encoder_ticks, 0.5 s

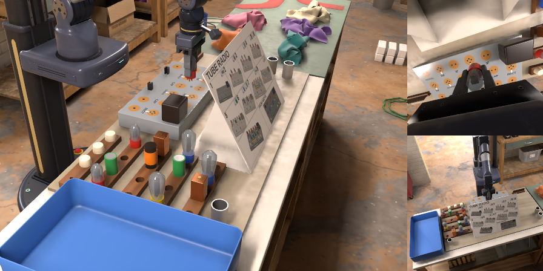R joints 5 37 81 0 62 -12, 538 -46 169, 0 0 -100, 11 -99 0, 31. Torso joints 513. Base. Camera 1097 -1101 750, -36 74 -57, 89 46 4
2111,2471,2966,2047,2754,1916,31,513,0,0,2048

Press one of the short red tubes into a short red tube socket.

2084,2485,2991,2051,2716,1940,0,513,0,0,2048
